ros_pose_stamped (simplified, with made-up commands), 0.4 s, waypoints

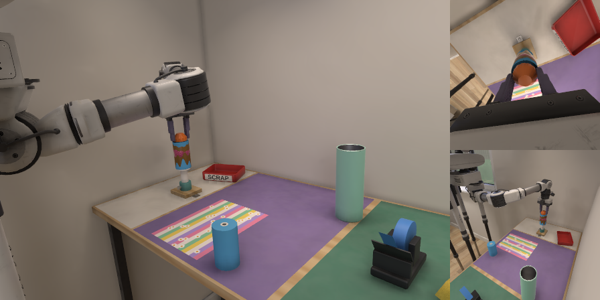R 799 77 1016, 0 0 -100, 92 -40 0, 46. Base. Camera -19 -624 1232, 82 52 -25, 52 -85 -7
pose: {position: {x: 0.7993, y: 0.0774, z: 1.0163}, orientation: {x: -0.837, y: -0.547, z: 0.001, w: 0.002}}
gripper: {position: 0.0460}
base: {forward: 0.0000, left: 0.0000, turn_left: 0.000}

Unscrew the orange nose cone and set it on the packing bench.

pose: {position: {x: 0.7981, y: 0.0778, z: 1.0174}, orientation: {x: -0.482, y: -0.876, z: 0.002, w: 0.001}}
gripper: {position: 0.0361}
